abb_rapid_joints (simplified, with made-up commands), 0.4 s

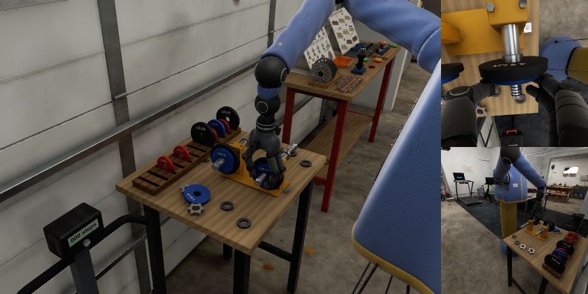R joints 108 19 -119 126 -62 1 12, 557 -31 115, 1 1 -100, -100 -3 -1, 50, tips 0 -37 177, 15 36 178, -15 35 179. Torso joints 737. Base. Camera -73 807 831, 60 -62 -50, -71 -70 1
MoveAbsJ [108.5,18.6,-119.4,125.9,-62.1,0.8,11.5], v10, fine, tool0;
g_MoveTo 49.8;
Set_thumb [0.0,-36.9,176.7];
Set_index [15.2,35.7,178.3];
Set_middle [-15.2,35.1,178.6];
Set_torso [737.2];
Set_base [0.0,0.0,0.0];

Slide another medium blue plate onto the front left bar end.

MoveAbsJ [110.0,18.0,-118.9,126.1,-62.1,2.5,12.7], v40, fine, tool0;
g_MoveTo 38.6;
Set_thumb [0.0,-28.9,176.7];
Set_index [15.2,27.2,178.3];
Set_middle [-15.2,26.6,178.6];
